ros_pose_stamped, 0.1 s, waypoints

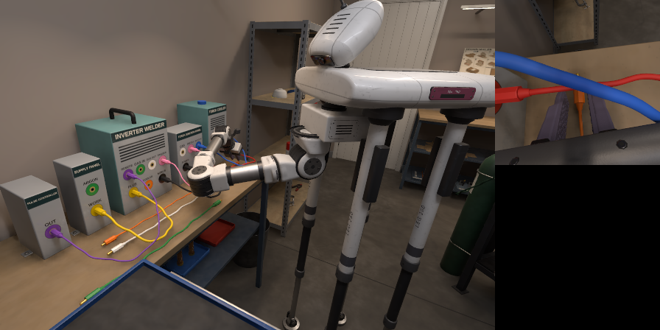R 407 -499 47, -36 -53 -77, -83 55 1, 24. Base. Camera 610 783 558, -19 -90 -39, -98 19 3
pose: {position: {x: 0.4070, y: -0.4991, z: 0.0468}, orientation: {x: 0.445, y: -0.828, z: 0.158, w: 0.303}}
gripper: {position: 0.0245}
base: {forward: 0.0000, left: 0.0000, turn_left: 0.000}

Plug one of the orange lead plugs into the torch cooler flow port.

pose: {position: {x: 0.3998, y: -0.5113, z: 0.0199}, orientation: {x: 0.447, y: -0.827, z: 0.159, w: 0.302}}
base: {forward: 0.0001, left: -0.0001, turn_left: 0.000}
